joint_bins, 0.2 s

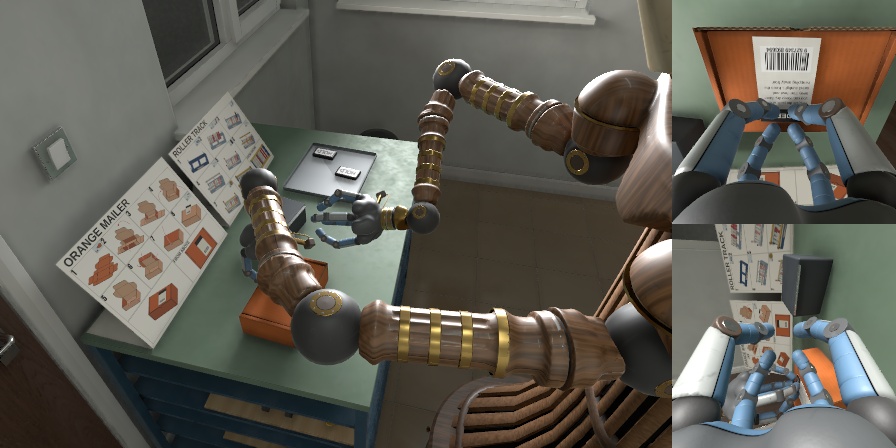R joints 49 93 -127 136 -10 -89 -17, 695 -217 951, 96 -7 -27, -14 72 -68, 45, tips 0 -32 178, 32 0 179, 0 32 179, -32 0 179. L joints 13 89 -94 73 90 -86 10, 775 -29 908, 0 1 -100, -65 76 0, 24, tips 0 22 178, 22 0 178, 0 -22 177, -22 0 177. Torso joints 260. Base. Camera 410 681 1783, 20 -72 -67, -97 -25 -2

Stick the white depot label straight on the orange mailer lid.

128 128 128 128 128 128 128 58 128 128 128 128 128 128 128 128 128 128 128 128 128 128 128 128 128 128 128 36 128 128 128 128 128 128 128 128 128 128 128 128 128 128 128 128
